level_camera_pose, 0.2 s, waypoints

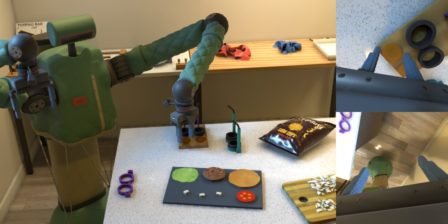R -468 611 1310, 0 100 0, -80 0 -60, 110. L 21 896 1574, -1 100 0, 76 0 65, 52. Base. Camera 936, -3 44 90, 100 6 0
R383653577500600500420500440110 L505724644499600500576500565052 B500500500

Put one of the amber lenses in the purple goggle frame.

L505725644500600500576500565052
